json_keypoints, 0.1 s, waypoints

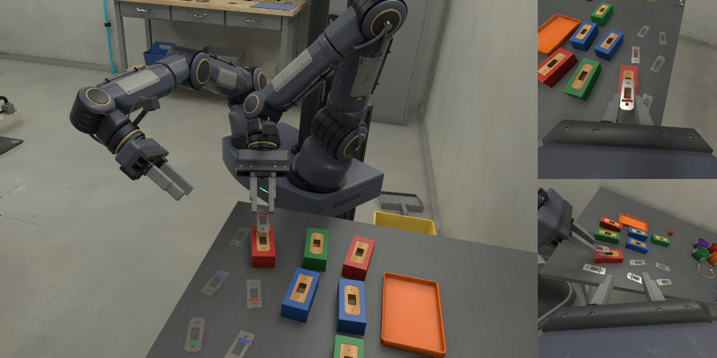R 525 245 142, -41 73 -55, 66 66 37, 50. L 364 289 69, 41 59 -70, 82 -57 0, 24. Camera 857 903 578, -55 -67 -49, -79 61 5
{"right": {"points": [574.4, 158.3, 207.8, 501.5, 222.3, 128.9, 547.9, 268.4, 154.7]}, "left": {"points": [314.2, 218.6, 152.2, 381.8, 276.7, 68.7, 345.5, 302.1, 68.7]}}

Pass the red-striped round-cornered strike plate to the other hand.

{"right": {"points": [574.6, 158.8, 207.9, 501.3, 222.4, 129.1, 548.1, 268.5, 154.2]}, "left": {"points": [326.5, 239.5, 138.1, 393.5, 297.8, 54.9, 359.9, 321.6, 54.6]}}
